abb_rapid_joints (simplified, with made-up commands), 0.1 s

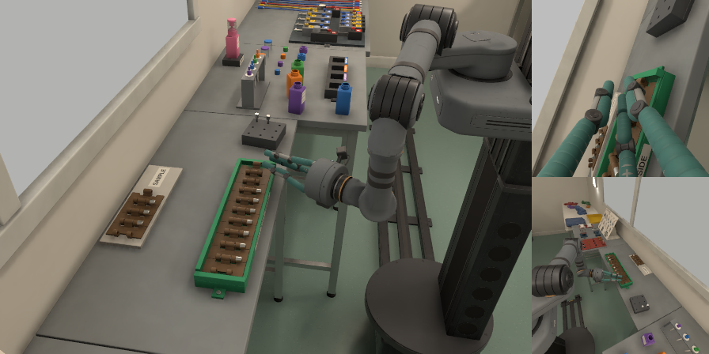R joints -22 -52 93 95 -109 102 -1, 540 196 73, 87 -49 -6, -47 -79 -40, 19. Torso joints 847. Base. Camera 380 1144 721, 14 -79 -59, -98 -18 0
MoveAbsJ [-22.4,-52.2,92.6,94.7,-108.6,102.2,-1.3], v10, fine, tool0;
g_MoveTo 19.4;
Set_torso [847.2];
Set_base [0.0,0.0,0.0];

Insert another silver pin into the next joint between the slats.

MoveAbsJ [-23.2,-43.5,88.5,89.1,-98.7,99.7,-12.2], v400, fine, tool0;
